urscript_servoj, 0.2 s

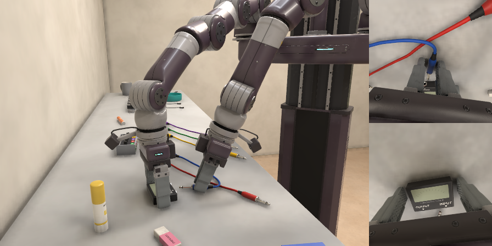R joints -1 101 -1 26 2 55 -146, 599 -172 13, -3 3 -100, -57 -82 -1, 94. L joints -29 73 31 45 42 14 -67, 515 -107 16, 21 -31 -93, 83 56 0, 23. Torso joints 843. Camera 1051 243 332, -78 -57 -25, -59 81 -2
servoj([-0.0201, 1.7699, -0.0104, 0.4471, 0.0354, 0.9620, -2.5395]) # right
rq_move(1) # right
servoj([-0.5080, 1.2732, 0.5427, 0.7917, 0.7409, 0.2516, -1.1608]) # left
rq_move(192) # left
set_torso([0.843])

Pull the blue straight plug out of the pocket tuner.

servoj([-0.0191, 1.7489, 0.0010, 0.4622, 0.0390, 0.9559, -2.5429]) # right
servoj([-0.5083, 1.2609, 0.5478, 0.7990, 0.7418, 0.2516, -1.1617]) # left
